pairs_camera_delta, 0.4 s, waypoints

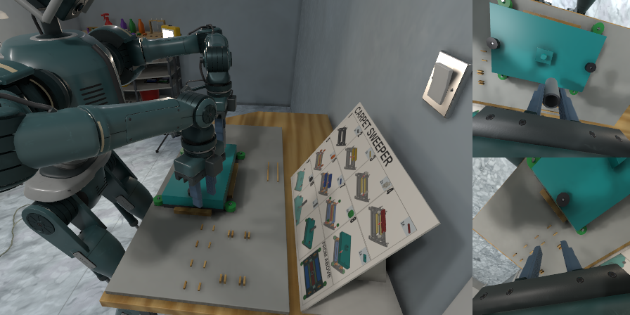R -72 85 624, 1 83 56, 55 -47 69, 38. L -44 -68 798, 1 83 55, 12 -55 83, 27. Base. Camera 543, 0 -83 -55

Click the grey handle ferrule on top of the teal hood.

R: position x=+0 y=+0 z=+0 | L: position x=-51 y=+21 z=-15 rotation rx=-0.1 ry=-0.1 rz=+0.3 grip=-26
